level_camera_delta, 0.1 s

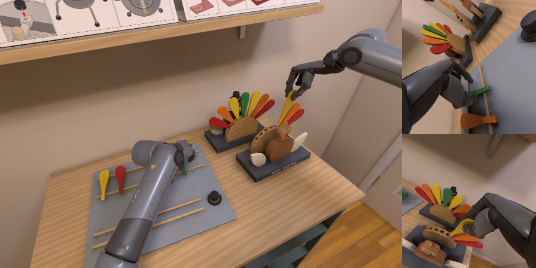R 292 337 593, -27 96 -4, -39 -7 92, 3, tips 16 34 123, 24 53 125, 6 54 124, -14 43 56. L -95 542 491, -13 92 38, -80 12 -59, 16, tips 16 -24 123, 26 -69 125, 6 -44 75, -13 -40 66. Camera 592, -3 64 77, 100 5 0

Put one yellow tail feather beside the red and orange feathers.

R498502500499501500497t502513496i499490496m500495498r500500500 L498502500500500500497t501496499i500505499m500500499r500500499
